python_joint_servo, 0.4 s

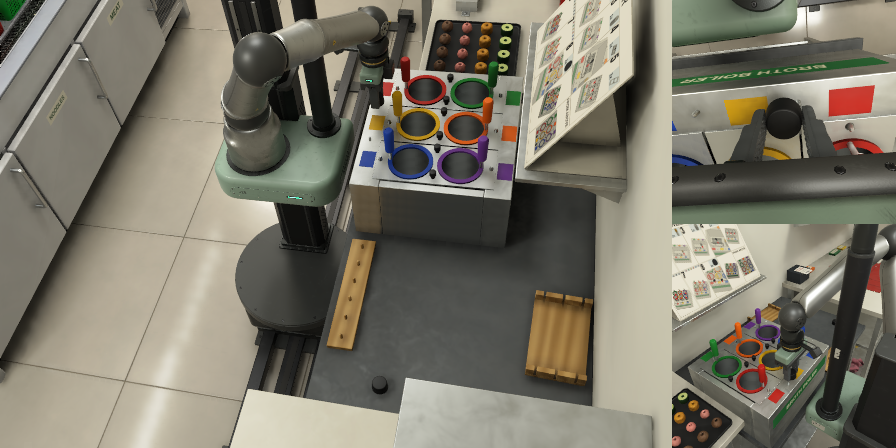R joints -31 37 101 134 -42 62 -110, -82 293 233, 1 0 -100, -100 3 -1, 34. Torso joints 464. Base. Camera 1207 606 1501, -56 -21 -80, -21 97 -11
arm.servo_j([-0.534, 0.653, 1.771, 2.345, -0.740, 1.088, -1.925])
arm.gripper.move(0.034)
torso.move(0.464)
base.move(0.000, 0.000, 0.000)

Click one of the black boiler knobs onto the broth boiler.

arm.servo_j([-0.604, 0.640, 1.734, 2.334, -0.744, 1.065, -1.909])
arm.gripper.move(0.024)
